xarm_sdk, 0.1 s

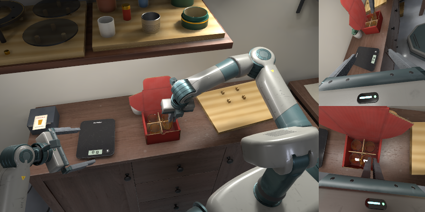R 567 -11 109, 33 -3 -94, -28 -96 -7, 8. L 544 384 179, 34 -67 -66, -92 -10 -38, 128. Base. Camera -77 363 961, 63 -30 -72, -44 -90 -1
right.set_servo_cartesian([567.4, -11.0, 108.9, -175.8, -19.0, -17.8])
right.set_gripper_position(54)
left.set_servo_cartesian([544.2, 383.6, 179.2, -149.8, -40.6, -104.8])
left.set_gripper_position(850)
base.move(0.0, 0.0, 0.0)

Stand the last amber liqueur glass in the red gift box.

right.set_servo_cartesian([567.3, -10.9, 72.5, -175.7, -19.0, -17.7])
right.set_gripper_position(47)
left.set_servo_cartesian([544.4, 383.6, 179.1, -149.7, -40.5, -104.8])
